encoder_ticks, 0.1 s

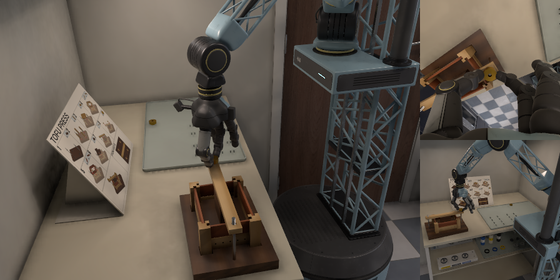R joints -59 44 -30 97 28 47 141, 613 428 164, 0 -2 -100, -56 -83 1, 23, tips 0 -25 175, 30 95 176, 0 22 177, -30 94 176. Torso joints 580. Camera 752 1290 687, -13 -87 -48, -98 18 -4
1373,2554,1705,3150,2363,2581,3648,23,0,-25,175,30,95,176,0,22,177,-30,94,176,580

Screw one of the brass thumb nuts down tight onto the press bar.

1373,2554,1705,3150,2362,2581,3646,8,0,-16,172,30,94,176,0,7,172,-30,95,176,580
